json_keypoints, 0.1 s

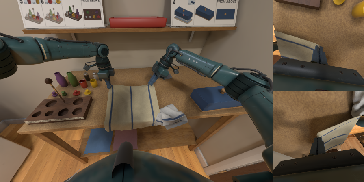R 559 -142 140, -3 47 -88, -100 -6 0, 2. L 565 115 132, 1 0 -100, 100 -8 1, 2. Base. Head -6 41. Camera 113 -8 476, 75 -7 -66, -10 -100 0
{"right": {"points": [562.5, -198.8, 245.4, 570.1, -141.3, 139.8, 548.3, -142.6, 139.7]}, "left": {"points": [563.9, 114.4, 252.0, 575.4, 113.6, 132.1, 553.6, 115.4, 132.0]}, "base": [0.0, 0.0, 0.000], "head": [-0.099, 0.722]}

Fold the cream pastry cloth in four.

{"right": {"points": [569.7, -198.6, 238.0, 576.6, -141.3, 132.3, 556.7, -142.4, 132.3]}, "left": {"points": [571.9, 115.7, 244.2, 582.7, 115.0, 124.2, 562.8, 116.6, 124.1]}, "base": [-0.2, 0.0, 0.000], "head": [-0.096, 0.722]}
